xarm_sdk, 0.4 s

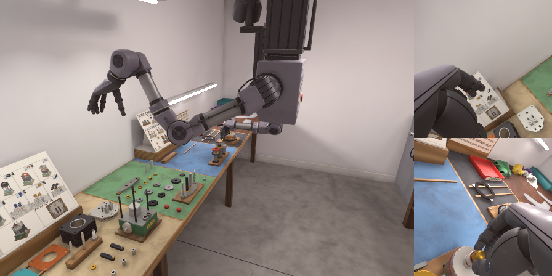R 433 -513 949, 0 1 -100, 55 -84 -1, 9, tips 14 33 124, 22 59 125, 5 56 124, -12 42 56, -28 39 51. L 592 425 1370, 0 0 -100, -100 0 0, 96, tips 15 12 123, 26 -105 124, 5 -106 125, -16 -106 122, -40 -102 103. Base. Camera -124 1181 1618, 35 -87 -35, -93 -38 0
right.set_servo_cartesian([432.9, -513.3, 948.9, -179.6, -0.5, 33.3])
right.set_gripper_position(83)
right.move_thumb(13.5, 33.2, 124.0)
right.move_index(21.5, 59.1, 125.4)
right.move_middle(5.0, 56.1, 124.4)
right.move_ring(-11.7, 42.1, 55.9)
right.move_little(-27.6, 39.3, 51.4)
left.set_servo_cartesian([592.2, 424.5, 1369.7, -180.0, 0.0, -90.0])
left.set_gripper_position(850)
left.move_thumb(15.0, 12.0, 123.1)
left.move_index(25.9, -105.4, 124.4)
left.move_middle(5.0, -106.2, 125.3)
left.move_ring(-16.1, -106.3, 121.7)
left.move_little(-39.7, -102.0, 103.2)
base.move(0.0, 0.0, 0.0)

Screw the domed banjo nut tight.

right.set_servo_cartesian([433.4, -513.6, 948.8, -179.6, -0.1, -17.5])
right.set_gripper_position(0)
right.move_thumb(18.0, 46.1, 120.0)
right.move_index(20.5, 50.2, 122.4)
right.move_middle(5.0, 52.3, 122.6)
right.move_ring(-11.6, 42.6, 55.9)
right.move_little(-27.3, 39.4, 51.3)
left.set_servo_cartesian([592.5, 424.5, 1370.0, -180.0, 0.0, -90.0])
base.move(0.3, -0.2, 0.0)
